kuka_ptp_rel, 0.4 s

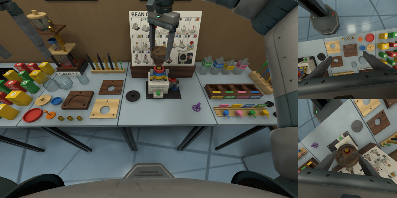R joints 108 19 -91 81 -74 96 -71, 650 -62 260, 1 1 -100, 71 70 1, 91. L joints 130 64 -99 107 -64 111 -134, 478 407 352, 0 0 -100, 0 100 0, 128. Torso joints 677. Base. Camera 130 0 545, 61 -1 -79, -1 -100 0

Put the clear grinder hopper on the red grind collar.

R: PTP_REL {A1 -0.10, A2 0.08, A3 0.02, A4 0.16, A5 -0.10, A6 -0.08, A7 0.07}
R: GRIP(87.8)
L: PTP_REL {A1 0.05, A2 0.00, A3 0.03, A4 0.10, A5 0.05, A6 0.01, A7 0.11}
